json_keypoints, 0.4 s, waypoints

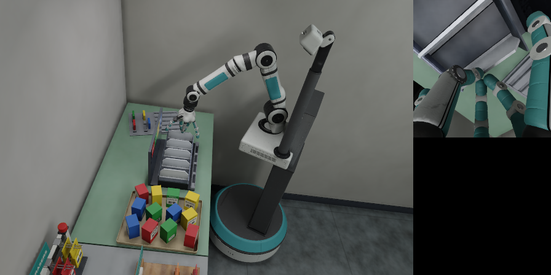R 500 251 127, 11 6 -99, 39 -92 -1, 5, tips 0 -10 147, 89 -29 145, 7 7 148, -8 8 148, -90 -29 145. Base. Camera -79 1442 1228, 26 -71 -65, -89 -44 13
{"arm": {"points": [486.6, 243.8, 245.7, 494.8, 262.6, 126.8, 504.5, 239.8, 126.5], "thumb": [0.0, -9.9, 146.6], "index": [89.4, -28.9, 145.0], "middle": [6.7, 7.4, 147.5], "ring": [-7.8, 8.2, 147.7], "little": [-89.8, -29.3, 145.3]}, "base": [0.0, 0.0, 0.000]}

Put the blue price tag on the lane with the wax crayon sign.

{"arm": {"points": [500.7, 175.7, 291.5, 500.8, 203.9, 172.6, 534.1, 171.6, 174.0], "thumb": [0.0, -22.4, 146.9], "index": [107.9, -35.4, 133.4], "middle": [13.3, 18.2, 146.7], "ring": [-13.3, 17.9, 146.9], "little": [-106.7, -34.6, 133.8]}, "base": [0.0, 0.1, 0.000]}
